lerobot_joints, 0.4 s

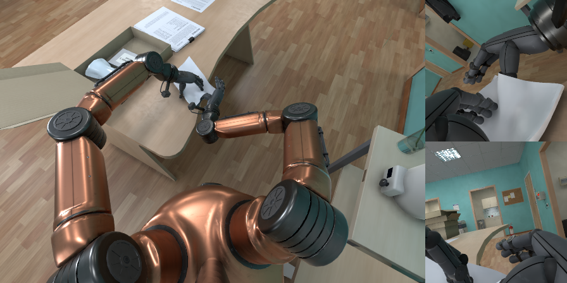R joints 45 96 47 107 -24 -96 -8, 586 -144 776, 93 19 -30, 30 -89 35, 81, tips 13 -10 103, 17 89 104, 3 90 106, -10 90 102. L joints 18 90 66 62 -63 51 -49, 585 -73 765, 2 -8 -100, -14 99 -8, 79, tips 13 6 105, 18 -86 105, 3 -86 105, -11 -86 102. Torso joints 33. Camera 40 -16 1402, 43 -12 -90, -26 -97 0
{"right_j1.pos": 44.9, "right_j2.pos": 95.6, "right_j3.pos": 47.1, "right_j4.pos": 106.6, "right_j5.pos": -23.8, "right_j6.pos": -96.2, "right_j7.pos": -7.8, "right_grip.pos": 100, "right_thumb_x.pos": 13.0, "right_thumb_y.pos": -10.1, "right_thumb_z.pos": 103.4, "right_index_x.pos": 17.5, "right_index_y.pos": 89.2, "right_index_z.pos": 104.2, "right_middle_x.pos": 3.2, "right_middle_y.pos": 89.9, "right_middle_z.pos": 105.7, "right_ring_x.pos": -10.5, "right_ring_y.pos": 90.1, "right_ring_z.pos": 101.7, "left_j1.pos": 18.0, "left_j2.pos": 90.1, "left_j3.pos": 66.0, "left_j4.pos": 61.8, "left_j5.pos": -63.1, "left_j6.pos": 51.4, "left_j7.pos": -49.4, "left_grip.pos": 99, "left_thumb_x.pos": 12.7, "left_thumb_y.pos": 6.4, "left_thumb_z.pos": 104.5, "left_index_x.pos": 17.6, "left_index_y.pos": -85.7, "left_index_z.pos": 105.1, "left_middle_x.pos": 3.5, "left_middle_y.pos": -85.7, "left_middle_z.pos": 105.4, "left_ring_x.pos": -11.0, "left_ring_y.pos": -86.0, "left_ring_z.pos": 102.2, "t1.pos": 33.2}

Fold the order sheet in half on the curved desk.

{"right_j1.pos": 44.8, "right_j2.pos": 95.6, "right_j3.pos": 46.7, "right_j4.pos": 106.4, "right_j5.pos": -23.9, "right_j6.pos": -96.2, "right_j7.pos": -8.1, "right_grip.pos": 100, "right_thumb_x.pos": 3.0, "right_thumb_y.pos": -13.1, "right_thumb_z.pos": 101.4, "right_index_x.pos": 17.4, "right_index_y.pos": 88.9, "right_index_z.pos": 103.6, "right_middle_x.pos": 3.3, "right_middle_y.pos": 90.1, "right_middle_z.pos": 105.7, "right_ring_x.pos": -10.4, "right_ring_y.pos": 90.3, "right_ring_z.pos": 101.6, "left_j1.pos": 15.8, "left_j2.pos": 87.8, "left_j3.pos": 65.8, "left_j4.pos": 60.9, "left_j5.pos": -64.9, "left_j6.pos": 55.6, "left_j7.pos": -46.1, "left_grip.pos": 98, "left_thumb_x.pos": 12.8, "left_thumb_y.pos": 6.3, "left_thumb_z.pos": 104.8, "left_index_x.pos": 17.6, "left_index_y.pos": -86.2, "left_index_z.pos": 105.3, "left_middle_x.pos": 3.4, "left_middle_y.pos": -85.8, "left_middle_z.pos": 105.4, "left_ring_x.pos": -11.0, "left_ring_y.pos": -86.2, "left_ring_z.pos": 102.2, "t1.pos": 32.7}
